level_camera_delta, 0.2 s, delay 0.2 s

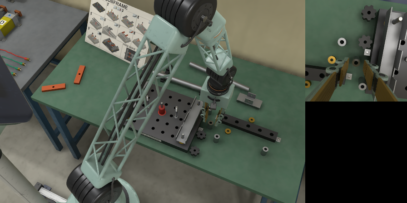R 219 1290 802, 0 100 -1, -90 0 43, 43. Base. Camera 1368, -3 82 57, 100 4 0

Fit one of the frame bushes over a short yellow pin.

R500526499500500500500 B500500500
